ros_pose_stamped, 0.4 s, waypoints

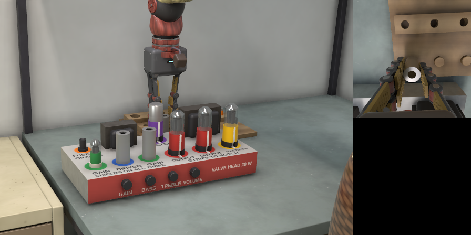R 765 106 62, -1 0 -100, 0 -100 0, 26. Base. Camera -405 690 505, 84 -44 -32, -46 -89 3
pose: {position: {x: 0.7647, y: 0.1060, z: 0.0620}, orientation: {x: -1.000, y: -0.001, z: 0.003, w: 0.000}}
gripper: {position: 0.0261}
base: {forward: 0.0000, left: 0.0000, turn_left: 0.000}

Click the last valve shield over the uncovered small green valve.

pose: {position: {x: 0.7557, y: 0.1188, z: 0.1673}, orientation: {x: -1.000, y: -0.001, z: 0.003, w: 0.000}}
gripper: {position: 0.0172}
base: {forward: 0.0000, left: -0.0001, turn_left: 0.000}
